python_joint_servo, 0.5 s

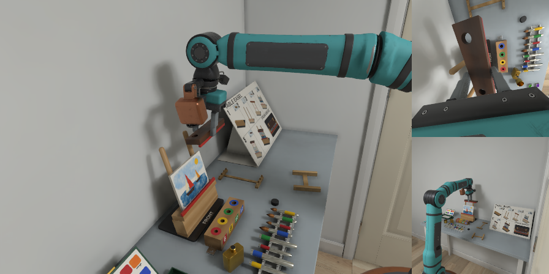R joints -8 5 80 0 88 -84, 724 95 291, 12 1 -99, -99 -5 -12, 47. Camera 356 695 588, 47 -78 -42, -87 -48 -8
arm.servo_j([-0.145, 0.088, 1.404, -0.006, 1.529, -1.472])
arm.gripper.move(0.047)

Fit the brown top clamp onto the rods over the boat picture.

arm.servo_j([-0.248, 0.151, 1.276, -0.030, 1.595, -1.335])
arm.gripper.move(0.038)
